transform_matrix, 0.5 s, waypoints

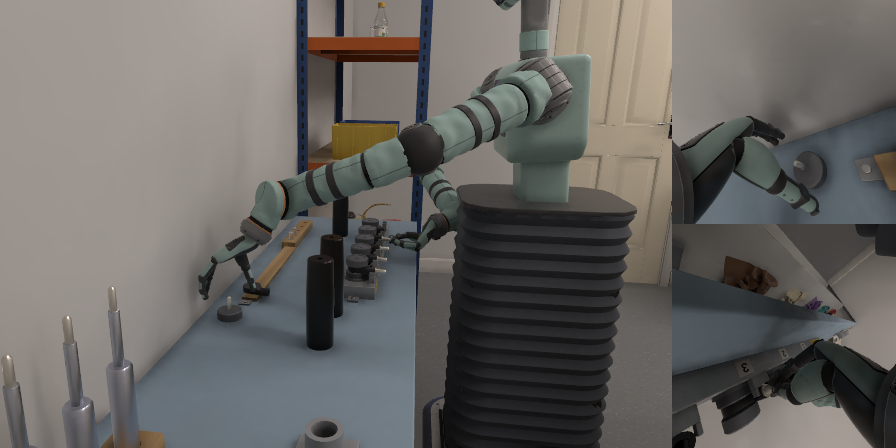R 336 -2 54, 100 4 1, -3 90 -43, 0, tips 12 37 103, 20 39 105, 3 41 105. L 638 437 60, 0 0 -100, -87 -50 0, 81, tips 13 8 104, 18 -87 105, 3 -87 105. Base. Camera 285 1375 451, 14 -96 -25, -99 -15 1
right matrix: 0.028 -0.029 0.999 0.336 -0.427 0.903 0.038 -0.002 -0.904 -0.428 0.013 0.054; gripper: 0.000; thumb: 0.012 0.037 0.103; index: 0.020 0.039 0.105; middle: 0.003 0.041 0.105
left matrix: 0.501 -0.865 0.000 0.638 -0.865 -0.501 -0.002 0.437 0.002 0.001 -1.000 0.060; gripper: 0.081; thumb: 0.013 0.008 0.104; index: 0.018 -0.087 0.105; middle: 0.003 -0.087 0.105
base: 0.000 0.000 0.000

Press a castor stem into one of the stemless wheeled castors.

right matrix: 0.027 -0.029 0.999 0.330 -0.427 0.904 0.037 -0.004 -0.904 -0.428 0.012 0.054; thumb: 0.016 0.059 0.092; index: 0.016 0.026 0.097; middle: 0.004 0.033 0.100
left matrix: 0.501 -0.865 -0.001 0.640 -0.865 -0.501 -0.001 0.437 0.001 0.002 -1.000 0.058; gripper: 0.080; index: 0.018 -0.086 0.105
